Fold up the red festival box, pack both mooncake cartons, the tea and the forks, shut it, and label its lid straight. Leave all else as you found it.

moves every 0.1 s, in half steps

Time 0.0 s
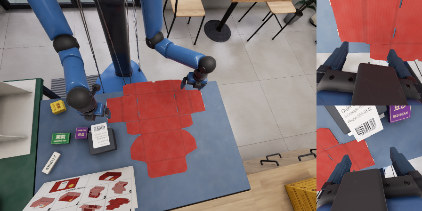C570 R451679295500600500400500502094e417642364 L572689344500600500400500502094e515655396

hold
L492492490490490498500
L478482476476476496500
L468476466467466494500
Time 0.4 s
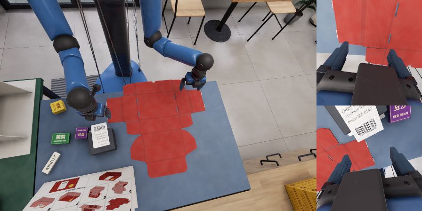C570 R451679295500600500400500502094e417642364 L569687341503599489401502490094e513656398

L464474461463462493500
L461470458465464494500
L455464453468470496500
L466472465478480498500
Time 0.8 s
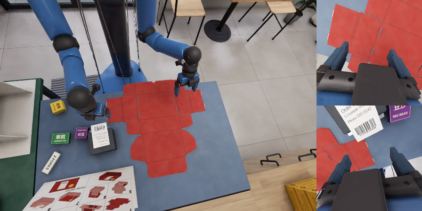C570 R451679295500600500400500502094e417642364 L560680331513593467406500465094e504657406

L484488485
L498500498
hold
L502500500500500500500
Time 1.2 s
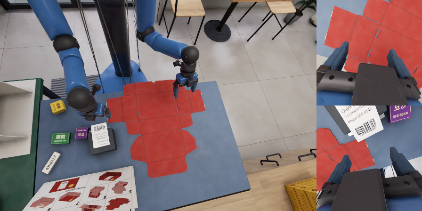C570 R451679295500600500400500502094e417642364 L559679331513593465407500463094e503657407

hold
hold
B499504501
B496509504
B493515507
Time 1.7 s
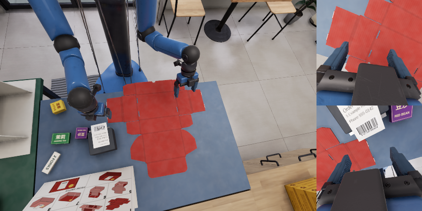C570 R452679295500600500400500502094e419642365 L561679331514593465407500463094e505657408

B491521509
B489527511
B487532514
B485536516
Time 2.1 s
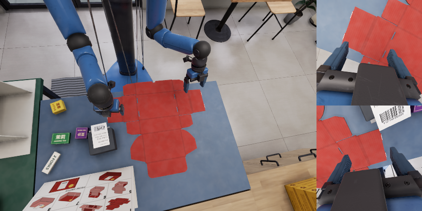C570 R469679300500600500400500498094e433642368 L576679340515593466408500460094e517657414

B484539517
B483542518
B482544519
B481545519
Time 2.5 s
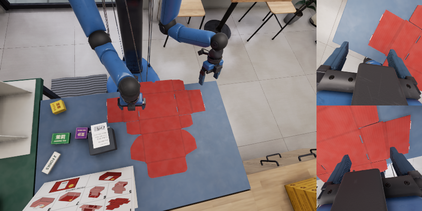C570 R494679309500600500400500493094e455642375 L599679354517593467411500455094e536657425

B481545519
B481545519
B482543519
B483541518
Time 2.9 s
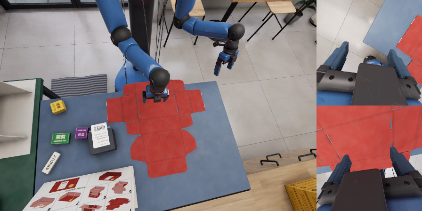C570 R521679320500600500401500487094e477642383 L623679372519593468414500450094e556657439

B484538516
B486535515
B488530513
B490525511
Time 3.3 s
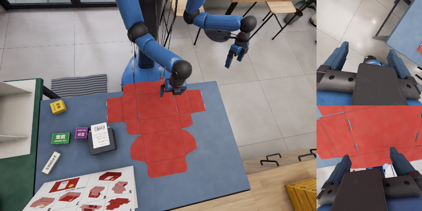C570 R542679330500600500402500482094e495642391 L641680386520593468416500446094e571657449

B492519508
B495514506
B497507503
hold
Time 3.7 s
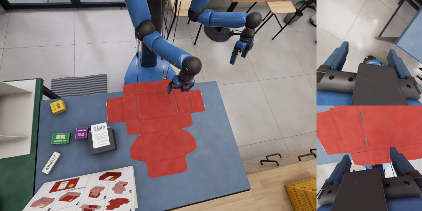C570 R550679334500600500402500480094e502642394 L648680392521593469417500444094e577657454

hold
hold
hold
hold
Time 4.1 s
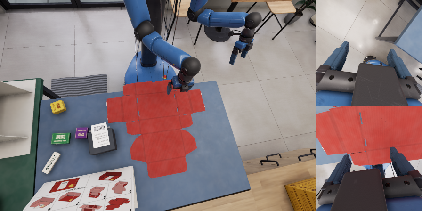C570 R549679334500600500402500480094e502642394 L647679392521593469417500444094e577657454

hold
hold
hold
hold
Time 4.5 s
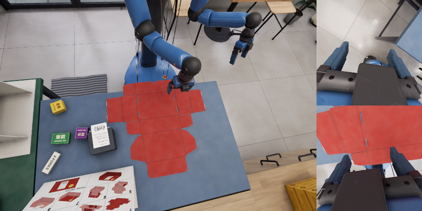C570 R550679334500600500402500480094e502642394 L648679392521593469417500444094e577657454

R477504471486500498500 L492502466491486515463
R456510441472502495500 L483506434485470530500
R446514427468502494500 L476512427485464538500
R444516425467502494500 L470514430489466541500
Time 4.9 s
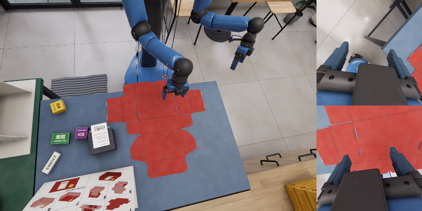C570 R542681324503599484402500481094e497645396 L645681381510593464430481431094e582656450

R446524427465502494500 L465514433492466543500
R449536434465502494500 L463514436494466544500
R454550441463502493500 L460512440499466542500
R462556451465504494500 L459510444502466543500
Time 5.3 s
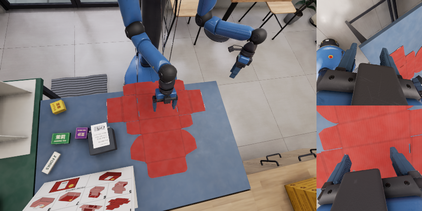C570 R531689309507591459402500483094e488649401 L637684366490591460460460417057e588655443

R479536472478502496500 L457508446504468543500
R494512491 L457506448508468544500
L456504450511468543500
L454502453513468541500
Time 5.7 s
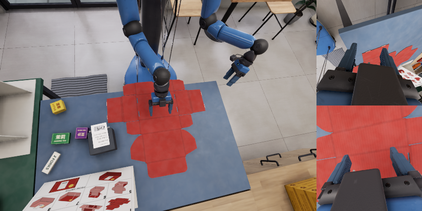C570 R528694305508587451401500483094e486651404 L627686355470587461496458409057e593653436

L451500457517470542500
L450496459521470542500
L452494461523470541500
L452494463524472539500
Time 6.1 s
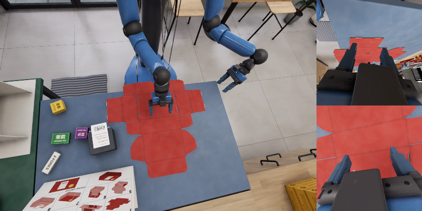C570 R528693305508587451401500483094e486651404 L616686345452581465529476407057e596651429

L451492465528474539500
L451490467530474538500
L451488469532474536500
L450486473534476537500
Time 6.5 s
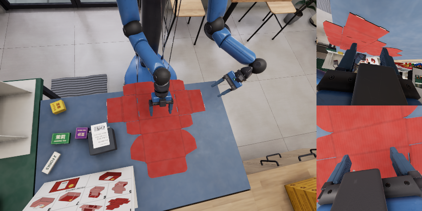C570 R528694305508587451401500483094e486651404 L605684338437572471549509413057e599648421

L450484473534478535500
L452484475537480533500
L451484477539480531500
L453482477541480532500
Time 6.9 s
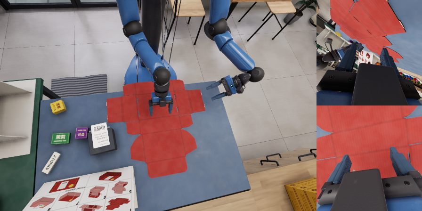C570 R528693305508587451401500484094e486651404 L594680332423561479555545430057e600644414

L453480479541482530500
L454480484544484528500
L454480486544486526500
L456480486544488526500
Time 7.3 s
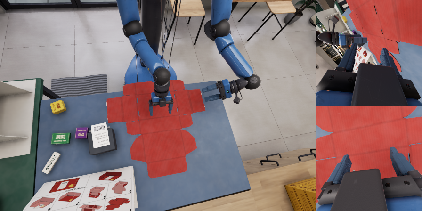C570 R528693305508587451401500484094e486651404 L584676328414548487549576457057e600640407

L457486490546490525500
L463490493545490522500
L476494496528494513500
hold
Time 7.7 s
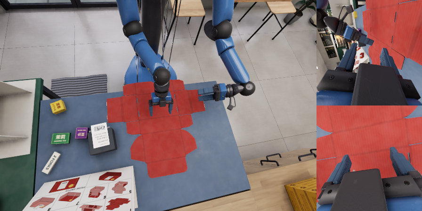C570 R528694305508587451401500483094e486651404 L576674326407537494538591485057e600636402

hold
hold
hold
hold
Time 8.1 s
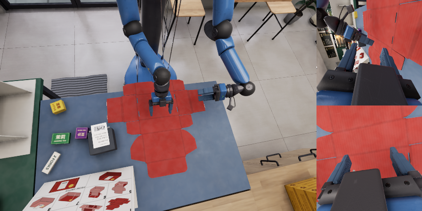C570 R528693305508587451401500483094e486651404 L576674326407537494538591485057e600636401

R500510500e500510500 L500510500e500510500
R500526500e500528500 L500526502e500528500
R500538500e500540500 L500540500e500540500
R500540500e500542500 L500542500e500542500
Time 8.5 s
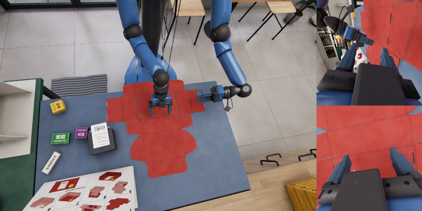C570 R528700305508587451401500483094e486656404 L576681326407537494538591486057e600641401

R500534500e500536500 L500532500e500536500
R500518500e500522500 L500516500e500522500
hold
hold
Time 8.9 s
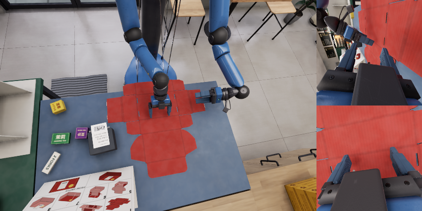C570 R528703305508587451401500483094e486661404 L576684326407537494538591485057e600646402

hold
hold
hold
R500504500
R500508500
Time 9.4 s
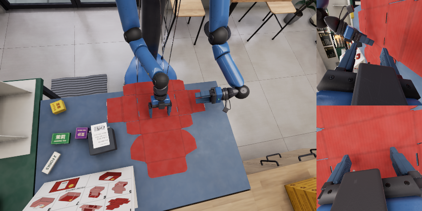C570 R528704305508587451401500483094e486661404 L576684326407537494538591485057e600646402

R500510502
R500510502
R500508500
R500508500
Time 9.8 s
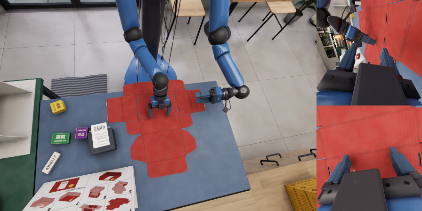C570 R528706305508587451401500483094e486661404 L576684326407537494538591485057e600646402

R500508500
R500508500
R500508500
R500510500
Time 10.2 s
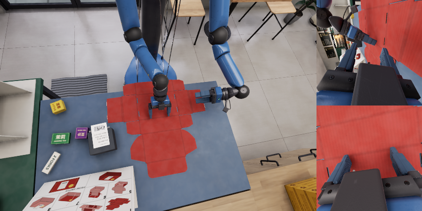C570 R528707305508586450401500484094e486661404 L576684326407537494538591485057e600646402

R500500500
hold
hold
hold
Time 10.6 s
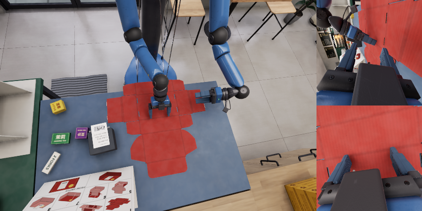C570 R528707305508587451401500484094e486661404 L576684326407537494538591485057e600646402

hold
hold
R500510502
R499520506
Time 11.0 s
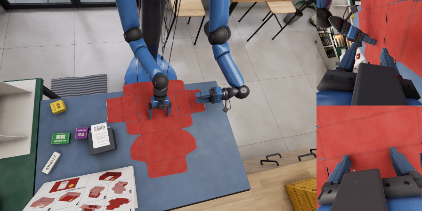C570 R528707305508586450401500483094e486661404 L576684326407537494538591485057e600646402

R494522532
R489522561
R486522579504498501500
R485522583
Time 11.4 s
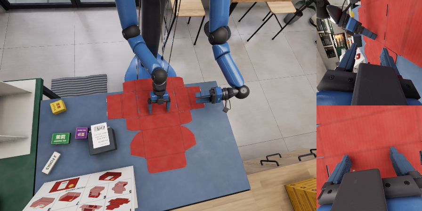C570 R527707314509585448401500483094e482664413 L576684326407537494538591485057e600646401

R483524582508498501500
R485522574
R489522551
hold
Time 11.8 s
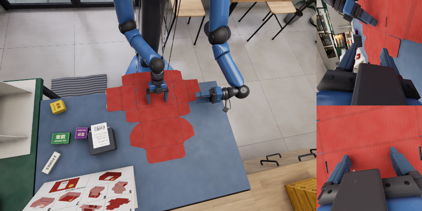C570 R525707327510585448402500482094e477666424 L576684326407537494538591485057e600646402

hold
hold
R496522509
R498522512
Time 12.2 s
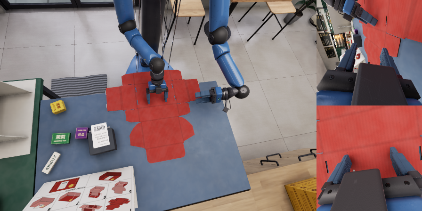C570 R525707327510585449402500482094e477666424 L576684326407537494538591485057e600646402

R493522529
R488518547
R489502539
R493486525
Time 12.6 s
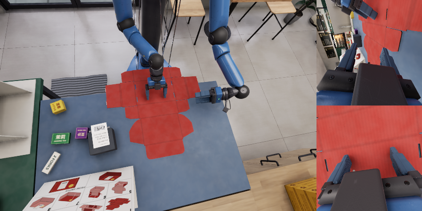C570 R523707334509586450402500482094e474667429 L576684326407537494538591485057e600646402

R492480535508498501500
R489486561514498502500
R487494575516500503500
R489498575516500503500
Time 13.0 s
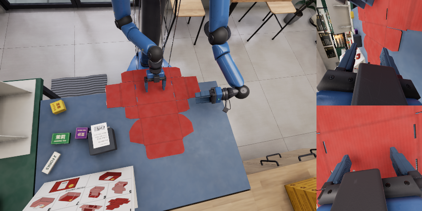C570 R521704347508591459402500481094e471667434 L576684326407537494538591485057e600646402

R488514569516500503500
R489528559516500503500 L500504500
R494526533 L500522500
R498518510 L500542500
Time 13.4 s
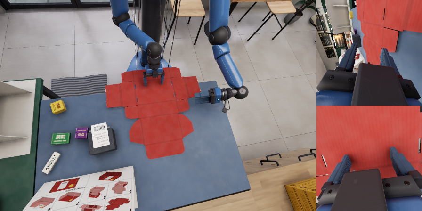C570 R519708357507594466402500481094e467666439 L576687326407537494538591485057e600646401

R500516502 L500552500
R500516500 L500548500
L502528500500500500500
L500510500
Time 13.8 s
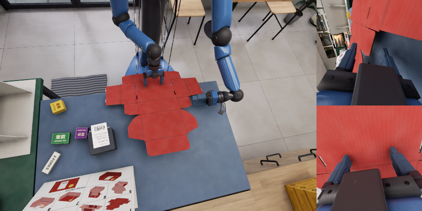C570 R519710357506594466402500481094e466666439 L576695326407537494537592485057e602642397

hold
hold
hold
L482502499
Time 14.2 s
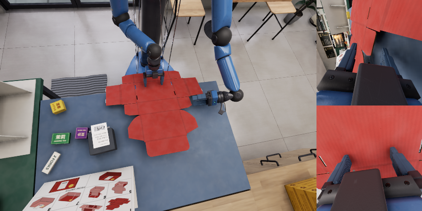C570 R519710357506594466402500481094e466666439 L576695326407537494538592485057e602642397

L464502498498500500500
L454502494496500499500
L455502492496500499500
L457502492496500499500
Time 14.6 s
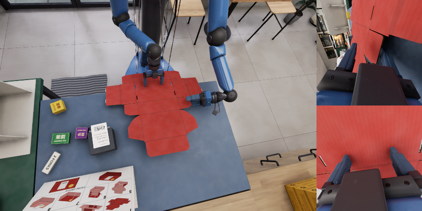C570 R519710357506594466402500481094e466666439 L566696324408537493538591483057e597645399

L461502493
L474500495
hold
L500500500
L500500500500500500460
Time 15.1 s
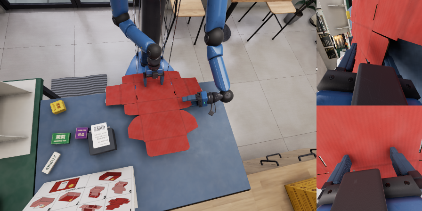C570 R519710357506594466402500481094e466666439 L562696324408537493538591483057e594646399

L500500500500500500460
L500500500500500500460
hold
hold
L500500500500500500460
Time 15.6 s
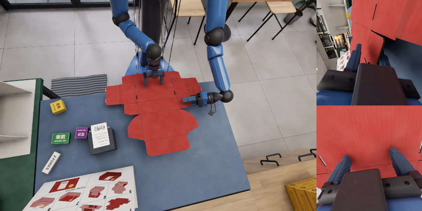C570 R519710357506594466402500481094e466666439 L562696324408537493538591483030e594646399

L500500500500500500470
hold
hold
hold
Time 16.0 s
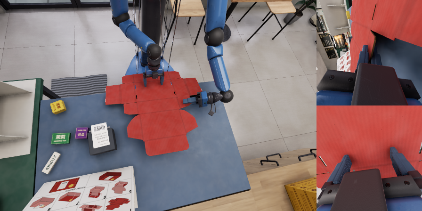C570 R519710357506594466402500481094e466666439 L562696324407537493538591483007e594646399

hold
hold
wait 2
R498480502 L500502502484498487500
R495458505 L497504504468496476500
